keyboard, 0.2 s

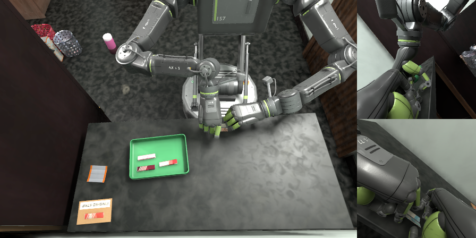R 67 727 321, 1 99 -11, 2 -11 -99, 22, tips 17 21 106, 17 73 107, 6 44 74, -10 40 66, -21 39 59. L 106 721 341, -59 80 -10, 79 60 15, 0, tips 21 -44 80, 18 -46 124, 6 -43 74, -10 -40 67, -22 -39 60. Base. Camera 1512, -8 89 45, 100 9 0

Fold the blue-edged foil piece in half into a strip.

R> r2 w6 i4 L> f1 w1
